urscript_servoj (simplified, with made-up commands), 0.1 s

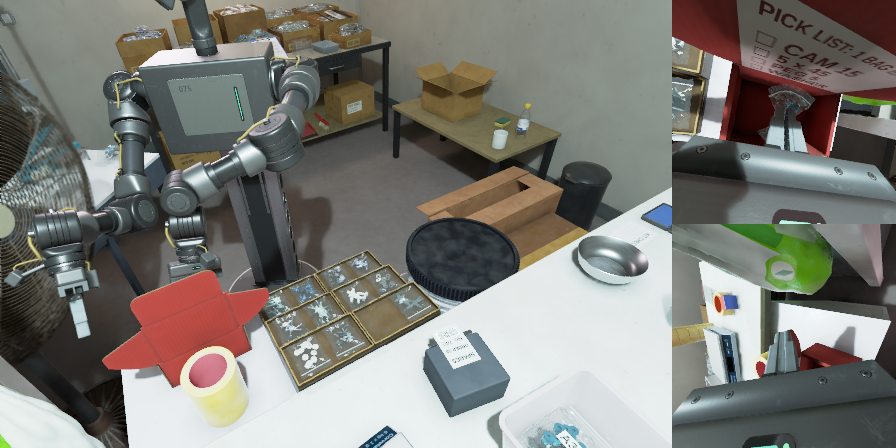R joints 48 -6 13 80 -51 -86 -89, 748 -176 1021, 63 19 -75, -52 -61 -60, 0. L joints 89 -1 -105 76 -69 -27 16, 637 4 928, 50 1 -87, 43 -87 23, 3. Torso joints 774. Base. Camera 1217 359 1618, -78 -3 -62, 3 100 -8
right: servoj([0.8307, -0.1125, 0.2201, 1.3885, -0.8893, -1.5023, -1.5537])
right: rq_move(255)
left: servoj([1.5541, -0.0222, -1.8380, 1.3290, -1.2025, -0.4634, 0.2802])
left: rq_move(248)
set_torso([0.774])
set_base([0.000, 0.000, 0.0000])

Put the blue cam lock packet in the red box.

right: servoj([0.8303, -0.1130, 0.2180, 1.3892, -0.8884, -1.5018, -1.5526])
right: rq_move(254)
left: servoj([1.5474, -0.0532, -1.8366, 1.2720, -1.1968, -0.4610, 0.2767])
left: rq_move(255)
set_base([0.000, 0.000, 0.0001])
